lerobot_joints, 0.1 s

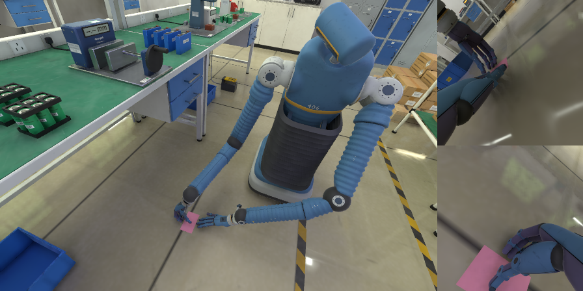R joints 28 13 11 87 -2 -79 84, 645 -496 25, 13 36 -92, 0 -93 -36, 47, tips 15 11 144, 23 72 142, 6 73 142, -10 73 137. L joints 70 0 -101 61 42 -17 7, 582 -306 -30, 3 -13 -99, -26 96 -13, 31, tips 62 -120 83, 27 -161 111, 4 -173 117, -18 -162 112. Torso joints 21. Camera 1154 -183 1181, -72 -21 -67, -35 93 8
{"right_j1.pos": 27.9, "right_j2.pos": 12.9, "right_j3.pos": 11.5, "right_j4.pos": 86.7, "right_j5.pos": -1.9, "right_j6.pos": -78.9, "right_j7.pos": 83.7, "right_grip.pos": 40, "right_thumb_x.pos": 14.8, "right_thumb_y.pos": 10.8, "right_thumb_z.pos": 144.2, "right_index_x.pos": 22.9, "right_index_y.pos": 72.1, "right_index_z.pos": 141.7, "right_middle_x.pos": 6.3, "right_middle_y.pos": 73.3, "right_middle_z.pos": 142.0, "right_ring_x.pos": -10.5, "right_ring_y.pos": 72.6, "right_ring_z.pos": 137.5, "left_j1.pos": 70.1, "left_j2.pos": 0.2, "left_j3.pos": -100.8, "left_j4.pos": 61.2, "left_j5.pos": 41.8, "left_j6.pos": -17.2, "left_j7.pos": 6.7, "left_grip.pos": 27, "left_thumb_x.pos": 62.2, "left_thumb_y.pos": -120.5, "left_thumb_z.pos": 83.3, "left_index_x.pos": 26.9, "left_index_y.pos": -160.8, "left_index_z.pos": 110.8, "left_middle_x.pos": 4.0, "left_middle_y.pos": -173.0, "left_middle_z.pos": 117.1, "left_ring_x.pos": -18.5, "left_ring_y.pos": -162.3, "left_ring_z.pos": 112.2, "t1.pos": 21.2}

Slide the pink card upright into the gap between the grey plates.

{"right_j1.pos": 27.8, "right_j2.pos": 12.4, "right_j3.pos": 11.3, "right_j4.pos": 86.8, "right_j5.pos": -1.8, "right_j6.pos": -78.9, "right_j7.pos": 83.9, "right_grip.pos": 40, "right_thumb_x.pos": 14.9, "right_thumb_y.pos": 11.4, "right_thumb_z.pos": 144.1, "right_index_x.pos": 22.9, "right_index_y.pos": 72.1, "right_index_z.pos": 141.7, "right_middle_x.pos": 6.2, "right_middle_y.pos": 73.4, "right_middle_z.pos": 143.3, "right_ring_x.pos": -10.5, "right_ring_y.pos": 72.6, "right_ring_z.pos": 137.5, "left_j1.pos": 70.7, "left_j2.pos": -0.3, "left_j3.pos": -101.5, "left_j4.pos": 60.8, "left_j5.pos": 42.8, "left_j6.pos": -18.5, "left_j7.pos": 6.7, "left_grip.pos": 26, "left_thumb_x.pos": 62.3, "left_thumb_y.pos": -120.2, "left_thumb_z.pos": 84.1, "left_index_x.pos": 27.1, "left_index_y.pos": -161.0, "left_index_z.pos": 110.7, "left_middle_x.pos": 4.9, "left_middle_y.pos": -170.8, "left_middle_z.pos": 119.4, "left_ring_x.pos": -18.4, "left_ring_y.pos": -161.9, "left_ring_z.pos": 112.8, "t1.pos": 20.6}
